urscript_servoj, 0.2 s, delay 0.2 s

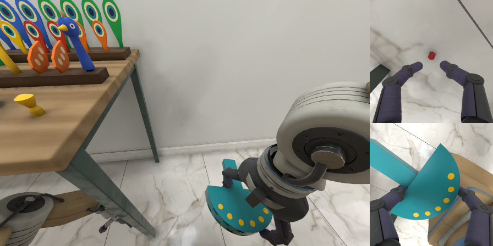R joints 169 20 -102 141 -52 35 14, 295 -146 557, 0 0 -100, -91 -42 -1, 80, tips 0 -49 146, 0 48 146. L joints 80 17 -124 54 -36 -6 0, 419 265 62, 0 0 -100, 71 70 0, 30, tips 0 24 146, 0 -23 147. Torso joints 5. Base. Head -7 41. Camera 233 -10 867, 75 -9 -66, -12 -99 0
servoj([2.9503, 0.3470, -1.7778, 2.4687, -0.9099, 0.6170, 0.2415]) # right
rq_move(93) # right
set_thumb([0.000, -0.049, 0.146]) # right
set_index([0.000, 0.048, 0.146]) # right
servoj([1.4006, 0.2997, -2.1595, 0.9499, -0.6276, -0.1064, -0.0066]) # left
rq_move(194) # left
set_thumb([0.000, 0.024, 0.146]) # left
set_index([0.000, -0.023, 0.147]) # left
set_torso([0.005])
set_base([0.000, 0.000, 0.0000])
set_head([-0.1251, 0.7154])

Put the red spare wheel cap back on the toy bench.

servoj([2.9530, 0.3482, -1.7761, 2.4685, -0.9101, 0.6197, 0.2417]) # right
rq_move(123) # right
set_thumb([0.000, -0.013, 0.139]) # right
set_index([0.000, -0.008, 0.127]) # right
servoj([1.3189, 0.2262, -2.1582, 0.7459, -0.5888, -0.0265, -0.4066]) # left
rq_move(196) # left
set_thumb([0.000, 0.023, 0.146]) # left
set_index([0.000, -0.022, 0.147]) # left
set_base([0.000, 0.000, -0.0001])
set_head([-0.1268, 0.7156])
